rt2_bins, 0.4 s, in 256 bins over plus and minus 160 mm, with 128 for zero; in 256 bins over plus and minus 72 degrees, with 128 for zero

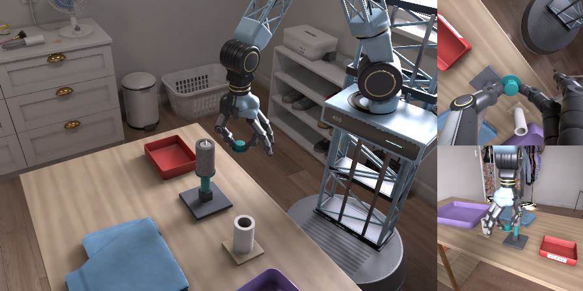R 529 -184 197, -2 3 -100, -54 84 4, 27, tips 0 -24 175, 30 94 176, 0 26 179, -30 96 176. Camera 1285 475 907, -58 -57 -59, -71 70 1

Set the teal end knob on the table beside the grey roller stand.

0 123 129 61 129 129 101 234 128 128 128 128 128 128 128 128 128 128 128 128
